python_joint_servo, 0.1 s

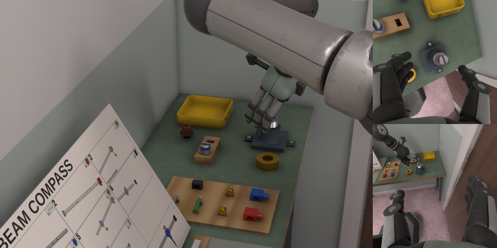R joints -5 55 43 137 -79 8 173, 464 -297 296, 65 58 -50, 68 -74 2, 126, tips 0 -75 145, 23 74 147, 0 74 147, -23 74 147. L joints 100 23 -109 98 -64 -17 -82, 628 71 108, 43 -6 -90, 37 -90 23, 95, tips 0 60 146, 23 -55 147, 0 -53 147, -23 -55 147. Torso joints 705. Base. Camera -457 796 778, 80 -37 -48, -43 -90 -2
right.servo_j([-0.080, 0.968, 0.758, 2.387, -1.387, 0.138, 3.011])
right.gripper.move(0.126)
right.move_thumb(0.000, -0.075, 0.145)
right.move_index(0.023, 0.074, 0.147)
right.move_middle(0.000, 0.074, 0.147)
right.move_ring(-0.023, 0.074, 0.147)
left.servo_j([1.746, 0.401, -1.900, 1.702, -1.111, -0.288, -1.424])
left.gripper.move(0.095)
left.move_thumb(0.000, 0.060, 0.146)
left.move_index(0.023, -0.055, 0.147)
left.move_middle(0.000, -0.053, 0.147)
left.move_ring(-0.023, -0.055, 0.147)
torso.move(0.705)
base.move(0.000, 0.000, 0.000)

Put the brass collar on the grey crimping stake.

right.servo_j([-0.080, 0.969, 0.759, 2.386, -1.388, 0.139, 3.013])
left.servo_j([1.712, 0.407, -1.828, 1.656, -1.214, -0.201, -1.077])
left.gripper.move(0.080)
left.move_thumb(0.000, 0.053, 0.145)
left.move_index(0.023, -0.044, 0.147)
left.move_middle(0.000, -0.042, 0.147)
left.move_ring(-0.023, -0.043, 0.147)
